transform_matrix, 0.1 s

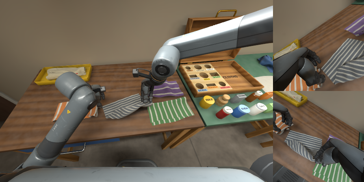R 394 -38 1003, -46 11 -88, 89 12 -45, 0, tips 16 45 124, 24 56 126, 6 48 125, -13 47 121. L 419 187 950, -17 -12 -98, -97 -15 19, 40, tips 17 -18 123, 26 -75 125, 6 -75 124, -15 -76 121. Base. Head 0 52. Camera 125 0 1415, 62 0 -79, 0 -100 0
right matrix: -0.059 0.887 -0.458 0.394 0.987 0.121 0.107 -0.038 0.151 -0.445 -0.883 1.003; gripper: 0.000; thumb: 0.016 0.045 0.124; index: 0.024 0.056 0.126; middle: 0.006 0.048 0.125; ring: -0.013 0.047 0.121
left matrix: 0.174 -0.969 -0.173 0.419 -0.981 -0.155 -0.118 0.187 0.088 0.190 -0.978 0.950; gripper: 0.040; thumb: 0.017 -0.018 0.123; index: 0.026 -0.075 0.125; middle: 0.006 -0.075 0.124; ring: -0.015 -0.076 0.121
base: 0.000 0.000 0.000
head: 0.002 0.907

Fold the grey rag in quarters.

right matrix: -0.054 0.887 -0.458 0.384 0.988 0.113 0.102 -0.040 0.142 -0.447 -0.883 1.005; thumb: 0.021 0.076 0.110; index: 0.022 0.035 0.117; middle: 0.006 0.039 0.120
left matrix: 0.147 -0.975 -0.168 0.419 -0.985 -0.129 -0.114 0.191 0.089 0.182 -0.979 0.956; index: 0.026 -0.075 0.124; ring: -0.016 -0.075 0.121
head: 0.004 0.906
